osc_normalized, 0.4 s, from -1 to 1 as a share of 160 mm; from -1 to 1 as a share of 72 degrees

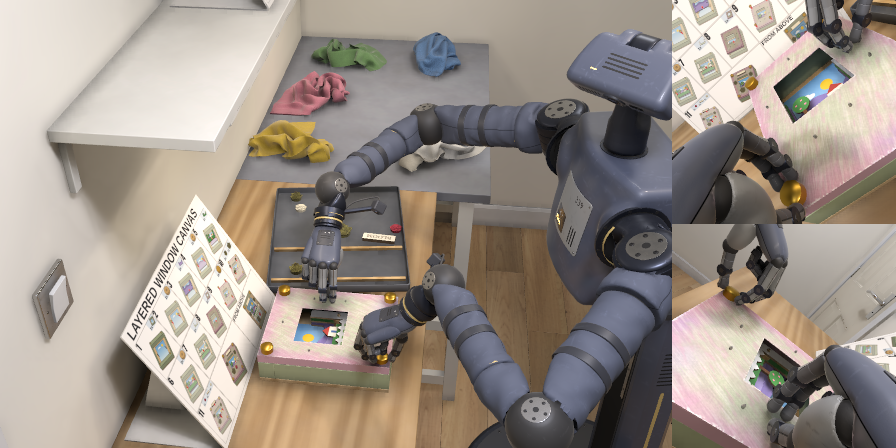R 566 -77 86, 7 26 -96, 21 94 27, 3, tips 15 38 124, 24 56 125, 6 56 126, -10 40 66, -21 39 60. L 478 106 87, 0 1 -100, -97 25 0, 18, tips 16 -30 124, 24 -64 126, 6 -62 125, -10 -40 62, -21 -39 56. Base. Camera 624 1170 1165, -5 -81 -59, -100 7 -2

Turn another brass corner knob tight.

[0.000, 0.000, 0.000, 0.000, 0.000, 0.000, 0.49, 0.000, 0.000, 0.000, 0.000, 0.000, 0.000, 0.000, 0.000, 0.000, 0.000, 0.000, 0.000, 0.000, 0.000, 0.000, -0.001, 0.001, 0.002, -0.005, 0.003, -0.447, 0.94, 0.000, 0.000, 0.000, 0.000, 0.006, -0.004, 0.000, 0.008, 0.001, 0.000, 0.000, -0.009, -0.004, 0.003, -0.012, 0.000, 0.000, 0.000]
